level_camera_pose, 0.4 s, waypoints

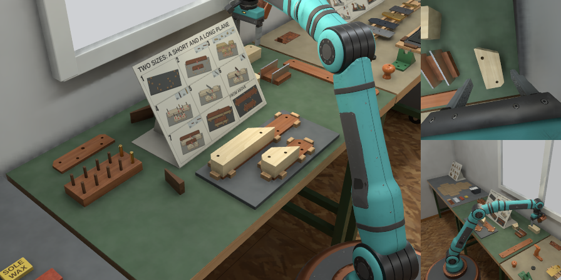R 129 790 1687, 0 100 -1, -75 1 67, 84. Base. Camera 1730, 0 60 80, 100 1 0
R532697672500600499425501567084 B500500500

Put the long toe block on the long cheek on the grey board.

R532712672500600500425500567084
